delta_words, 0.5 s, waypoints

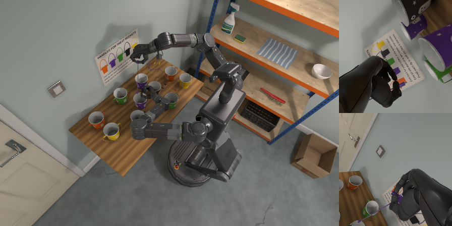R -138 822 839, -31 95 1, -95 -31 2, 0, tips 18 36 106, 19 54 108, 6 45 62, -10 43 56, -22 42 51. L -139 1130 856, -99 12 11, -12 0 -99, 0, tips 18 -37 106, 19 -54 108, 6 -44 74, -10 -40 66, -22 -39 60. Base. Camera 2143, 6 85 52, 100 -7 0

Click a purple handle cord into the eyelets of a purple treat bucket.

R open 1t500513492i503485489m500500500r500500500l500500500 L right 0t500496500i500502499m500500500r500500500l500500500 B500500500
